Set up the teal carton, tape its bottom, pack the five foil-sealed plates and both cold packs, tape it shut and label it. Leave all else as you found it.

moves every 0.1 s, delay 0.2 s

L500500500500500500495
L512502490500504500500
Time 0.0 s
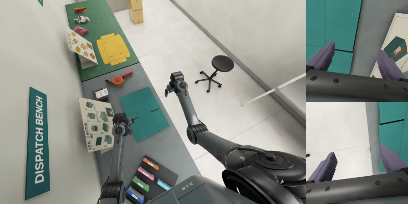C566 R539692355500600500409500459094e559644267 L449712292500600500409500459094e455650202 E475565

L531505474501511500491
L544508462502516500500
L546508460502517500486
L546507461501516500500
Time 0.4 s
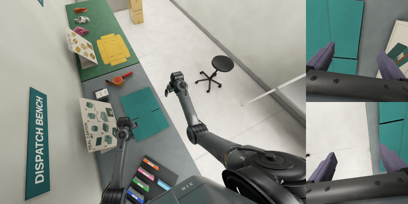C566 R540692355500600500409500459094e559644267 L463714280500600502403500476080e456652191 E475565

L546507461501516500495
L546508461502516499500
L545508461502516499495
L545508462501516500500
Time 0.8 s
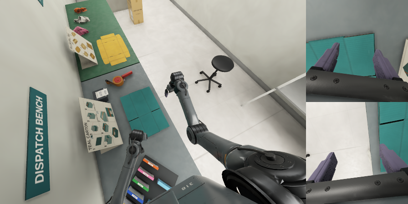C566 R539692355500600500409500459094e559644267 L484717262501600505400501501070e454652176 E475565

L546507462501517500496
L546507462502517499500
L546507461501516499495
L546507461501516500500
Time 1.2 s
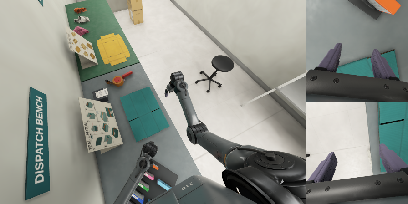C566 R539692355500600500409500459094e559644267 L501720247502600506403500523066e447651172 E475565

L546507462502516500500
L532506472501512499500
L514503488
hold
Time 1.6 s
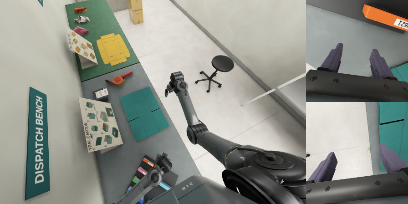C566 R540692355500600500409500459094e559644267 L519723231503600508410500544061e444651176 E475565

L500500501500500500500
hold
hold
B500499503
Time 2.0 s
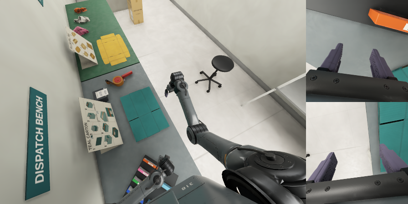C566 R539692355500600500409500459094e559644267 L520723230504600508411500545061e444651176 E475565

B502496510
B504492521
B505489532
B506486541
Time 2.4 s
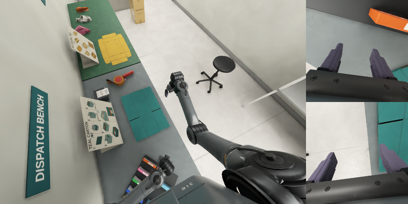C566 R539693355500600500409500459094e559644267 L520723230504600508411500545061e445651176 E475565

B508482549
B510479557
B512477564
B513476570
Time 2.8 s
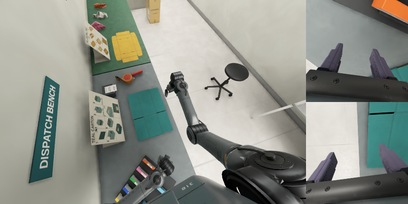C566 R540692355500600500409500459094e559644267 L520723230504600508411500545061e444651176 E475565

B513475574
B513474576
B513473577
B514473577
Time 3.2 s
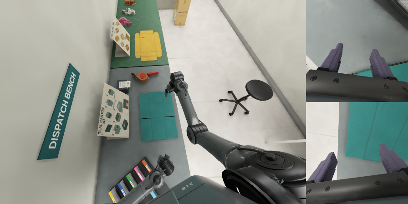C566 R539692355500600500409500459094e559644267 L520723230504600508411500545061e445651176 E475565

B514473576
B513474573
B512476569
B511478563
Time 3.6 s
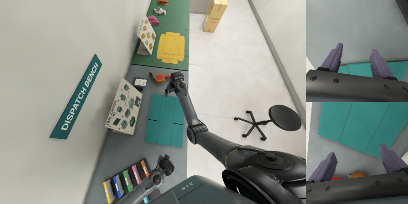C566 R539692355500600500409500459094e559644267 L520723231504600508411500545061e445651176 E475565

B509481556
B508483548
B507486539
B505490529
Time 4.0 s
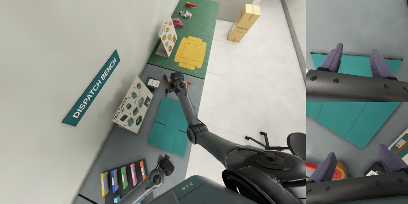C566 R539692355500600500409500459094e559644267 L520723230504600508411500545061e445651176 E475565

B503493519
B501497509
hold
hold
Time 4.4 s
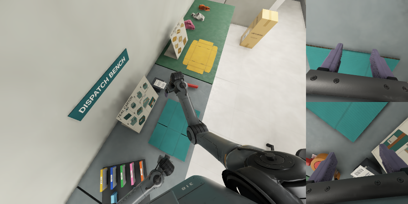C566 R540692355500600500409500459094e559644267 L520723231504600508411500545061e445651176 E475565

hold
hold
hold
hold
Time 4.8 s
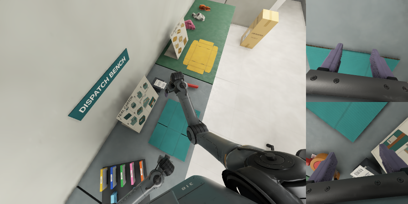C566 R539692355500600500409500459094e559644267 L520723230504600508411500545061e444651176 E475565

E512499
E538498
E567497
E585496
E582496
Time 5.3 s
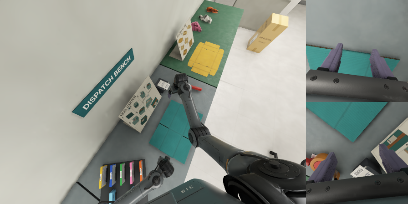C565 R561693346500600500403500476094e564644256 L519723227505600507420500560061e435651187 E486565

E557497
hold
hold
hold
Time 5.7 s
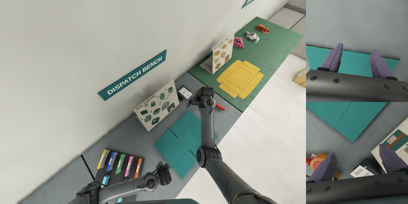C565 R586693327500600500400500500094e568644239 L517724222507600506437500578061e426652204 E500564

hold
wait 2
R502496492509490495500
R504492484519480491500
R504491479522477489500
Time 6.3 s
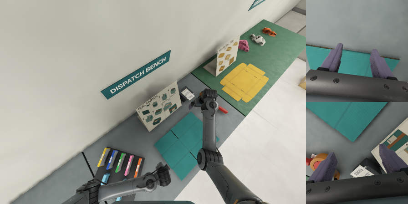C564 R587692326503600506400503495094e568646234 L517724222507600506438500578061e426652204 E500564

R504489482522477488500
R505488483521478486500 L500500502
R505490481520478485500 L499500501
R504491480519478483500
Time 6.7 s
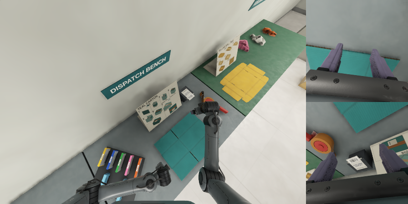C565 R589688319512592536408524469094e571652207 L517724222507600506438500578061e426652204 E500564

R504492481519479482500e559478442
R505495481517481480500e557471452
R505499481515483477500e544471465 L499500500
R508503482513487473500e525480477
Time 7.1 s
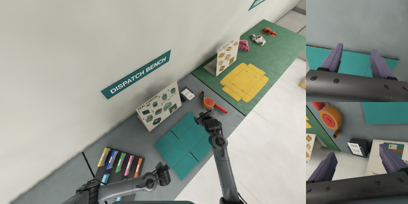C565 R591684310518573565433558454094e593643182 L517724222507600505438500578061e425652204 E500564

R512508483511491470500e505493486
R516516486505498468500e486507497 L498500501
R519523488500506469500
R521529493494513472500
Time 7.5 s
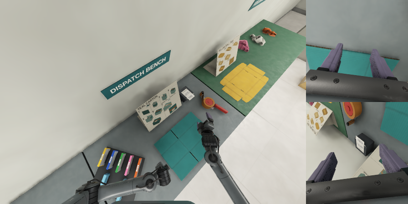C565 R596688301535548580478588457094e597639175 L516724222507600505438500578061e425652204 E500564

R522535496488519477500 L499500501500499500500
R521537500483523488500
R519536502480525499500
R517532503479523510500 L500500500
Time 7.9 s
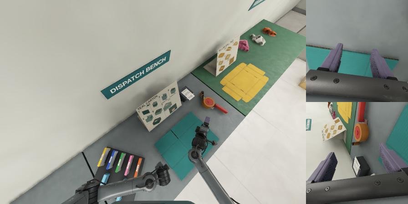C565 R604700298565542564497585448094e578650189 L516724222507600506437500578061e425652204 E500564

R512528503480520518500
R508523502482517524500 L500500500
R505518503484514527500
R504513503486512529500
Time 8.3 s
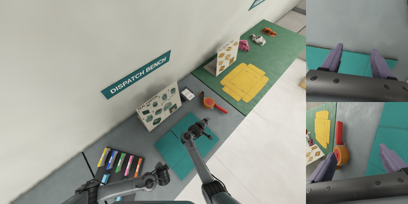C565 R611714299569567525465563430094e568652210 L516724222507600506437500578061e425652204 E500564

R502510503488510531500 L500500500
R500508502490509532500
R500506502492508532500 L499500500
R500504503493507532500
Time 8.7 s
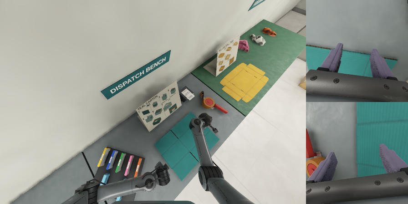C565 R613719300534594500432524431094e569649225 L516724222507600506437500578061e424651204 E500564

R499502503494506530500
R499500502497504518500
R499500500499501506500 L500500500
hold
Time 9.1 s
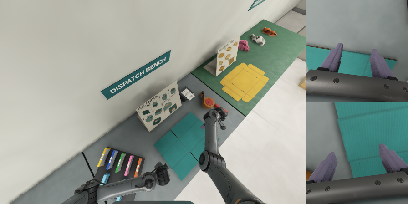C565 R612721302487599489424483438094e572643239 L516724223507600506437500578061e424651204 E500564

hold
hold
hold
R500513498500501500500 L501516500
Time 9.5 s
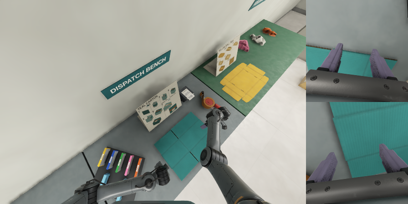C565 R612721301486598489424482438094e572643239 L515724223507600506437500578061e424651204 E500564

R501526496 L502532499
R501530496 L501534499
R501527498 L500529500
R500521501e503493511 L500522500
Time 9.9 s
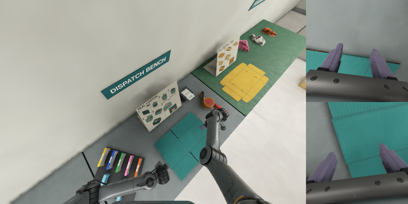C565 R612729300486598489423482438094e571642242 L516733222506600506437500578061e428652203 E500564

R500514501e503494509 L500515500
R500509500e502497505 L500510500
R500505500e501499502 L500508500
R500502500e500499500
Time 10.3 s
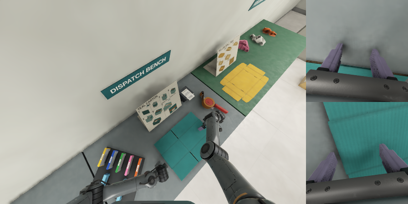C565 R612737300486598489423482438094e573640246 L516742222507600506437500578061e430652203 E500564

L499506500
hold
hold
hold
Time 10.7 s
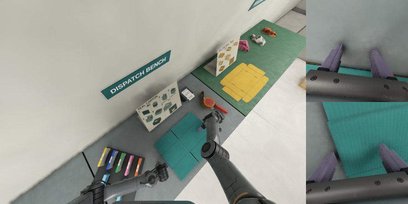C565 R612738300486598489423482438094e573639246 L516742222506600505437500578061e431652203 E500564

R499499499 L499503500
R497499497 L498500500
R490499492 L498499500
R484499488
R482501485 L499499499500501500500
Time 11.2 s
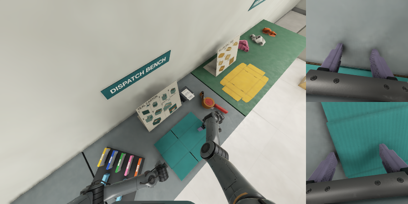C565 R611738299486598489423482438094e571641244 L516742222506600505437500578061e430652202 E500564

R484501486
R488500490 L501500500
R491500493 L501500501
R495500495
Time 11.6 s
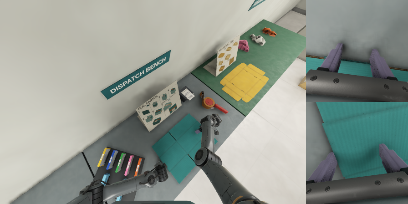C565 R603738293486598489423483438094e564645236 L515742222506600505438500578061e430652203 E500564

R495501496
R495499497
R496496498
R497490498
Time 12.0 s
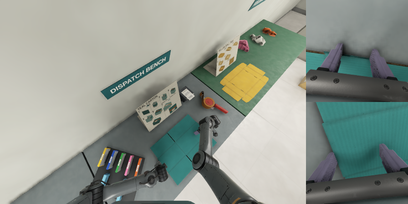C565 R602737292487599489423483438094e562646234 L515742222506600505438500578061e430652202 E500564

R496483497
R495475495
R493470494 L502499502
R489465491499500501500
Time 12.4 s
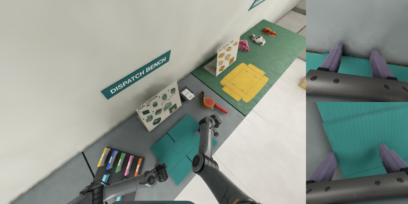C565 R601729291488599490423484438094e562648229 L515742222506600505438500578061e430652202 E500564

R484460487
R477459482e528505465 L503498502
R472461477e532502464
R469462474
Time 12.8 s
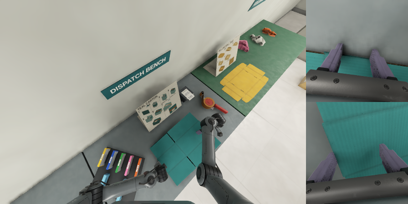C565 R598713288489599491423485438094e571651215 L514742221505600505438500578061e429652202 E500564

R467465472e520498463 L503496503502500497500
R464472471500500501500e509498462 L504490504507500492500
R463478470501500499500e505496463 L505484505511500486500
R464486470501500498500 L504482503513500484500
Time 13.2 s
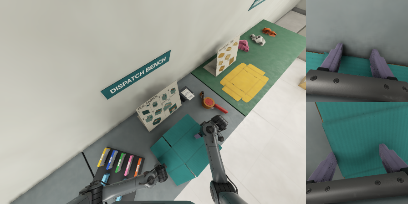C565 R582695276488599491423485438094e580650198 L515740222511599509438500578061e426652204 E500564

R466492472502500497500 L502482501512500484500
R470499475502500497500 L500483500511500486500
R473502478502500498500 L497487498509500489500
R480504482501499499500 L497492498506500492500
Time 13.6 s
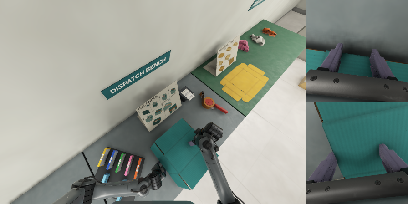C565 R569691266493600494422491438094e585647185 L516734223530592524438500578061e415649209 E500564

R484505486 L495494496504499496500
R483506485 L483488486
R479507482499500500500 L469479474500500500500
R474510478 L458472466e464486492
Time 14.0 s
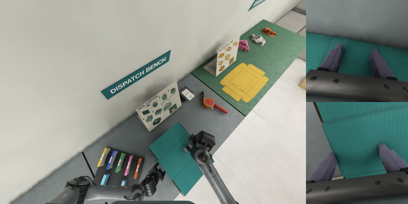C565 R560691258496600497422495437094e587645180 L512728220539586532437500578061e409648208 E500564

R474512478500500500500 L457467464
R475514478500499499500 L458464466
R476516479500499499500 L460464467
R481515483 L467467473
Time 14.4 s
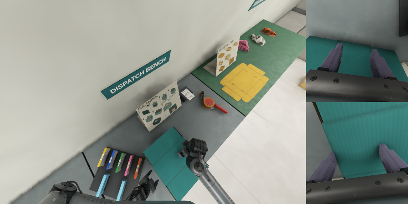C565 R548694249498600498422497438094e593642177 L494714205539587531437500578061e394640203 E500564

R485513487500500500500 L475473479
R489511490 L487485489
R493508493 L496495496
R496506496
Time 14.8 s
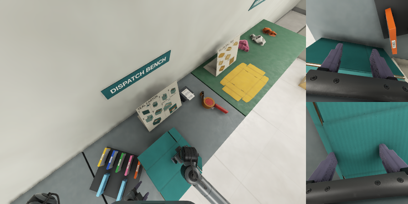C565 R541700243499600499422498437094e593641176 L482702196539587531437500578061e385634196 E500564

R496505497500500500500
R497504497
R498503498
R499503498500500500500
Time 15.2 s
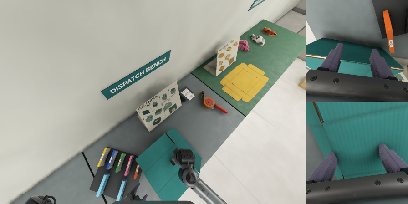C565 R539702241499600499422498437094e593641175 L482702196539587531437500578061e385634196 E500564

R499503499
R499502499
R498502499
hold
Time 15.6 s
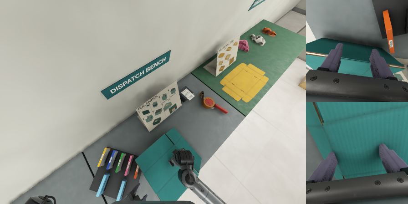C565 R538703241499600499422499437094e593641175 L482702196539587531437500578061e385634196 E500564

R499502499
hold
hold
R499501500
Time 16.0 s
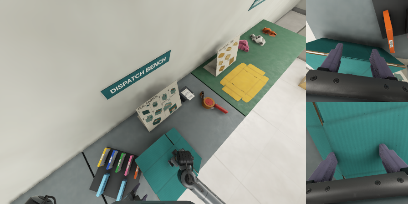C565 R538703240499600499422499437094e592641175 L482702196539587531437500578061e385634196 E500564

hold
R499501500
hold
hold
R500501500
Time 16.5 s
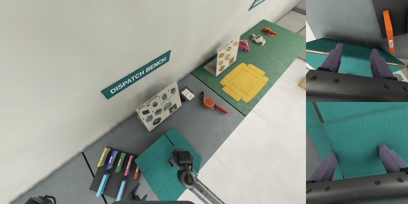C565 R537703240499600499422499437094e592641175 L482702196539587531437500578061e385634196 E500564

hold
hold
R500501500
hold
R499501499
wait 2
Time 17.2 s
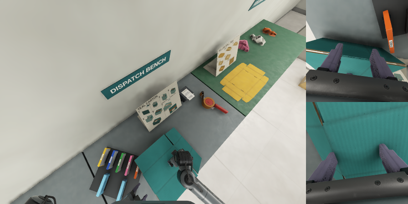C565 R537704240499600499422499437094e592641175 L482702196539587531437500578061e385634196 E500564

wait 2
R501499501
R503497503
R505494504
R508492506
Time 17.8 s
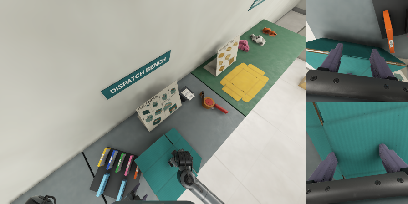C565 R537703240499600499422498437094e592641175 L482702196539587531437500578061e385634196 E500564

R514487511e503500504
R521482518e502501505
R529480525499500501500e493504503
R536481530498500502500e486508505
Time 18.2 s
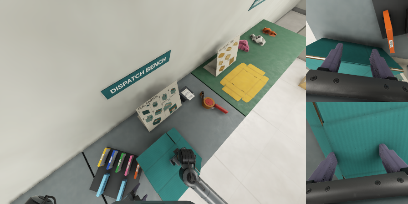C565 R543699244499600499422498437094e594641176 L482702196539587531437500578061e385634196 E500564

R540486533498500502500e484510512
R542492535498500502500e485511518
R541496534497500503500e485512524
R539499532497500504500e486511529
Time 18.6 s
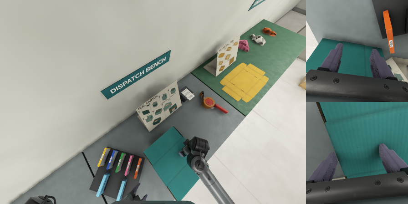C565 R559691257495600496422494437094e587645181 L482702196539587531437500578061e385634196 E500564

R538503531497500504500e486509531
R536505529497500503500e477509529
R529499525498500501500e468509523
R522492519e465507518
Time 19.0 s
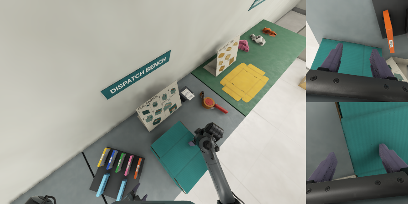C565 R578692273488599491423485438094e578650194 L482702196539587531437500578061e385634196 E500564

R513493510500500499500e478504510 L500500500
hold
hold
hold
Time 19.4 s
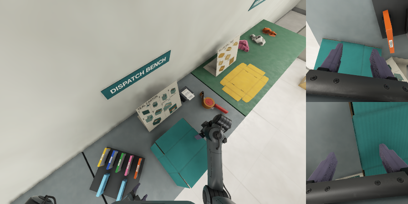C565 R585689278488599490423484438094e569652199 L482702196539587531437500578061e385634196 E500564

hold
hold
hold
hold
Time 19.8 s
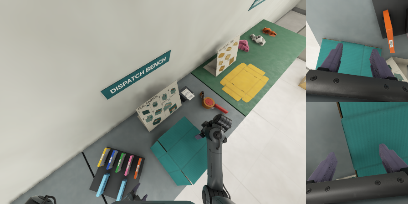C565 R585689278488599490423485438094e569652199 L482702196539587531437500578061e385634196 E500564

hold
hold
hold
hold
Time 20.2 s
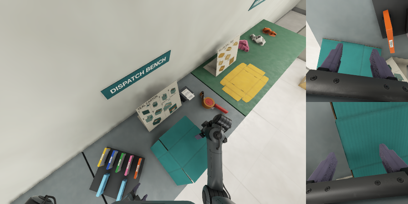C565 R584689278488599490423485438094e569652199 L482702196539587531437500578061e385634196 E500564

hold
hold
hold
R487496501509493492497
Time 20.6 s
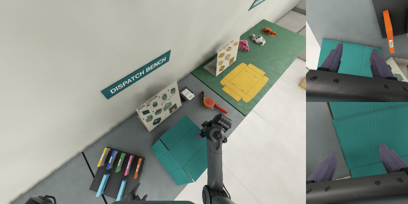C565 R584689278488599490423485438094e569652199 L482702196539587531437500578061e385634196 E500564

R474491502517487484494
R468490501519483483500
R470489505519481485500
R472488508519479487497
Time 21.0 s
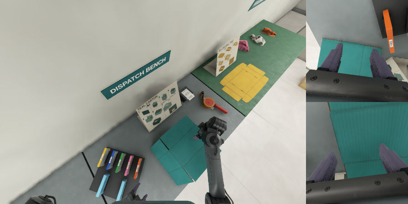C565 R576686279508599509434512426088e577649187 L482702196539587531437500578061e385634196 E500564

R473489508518478489494
R477490509517478492500
R480490510516478494497
R480491511515477496500
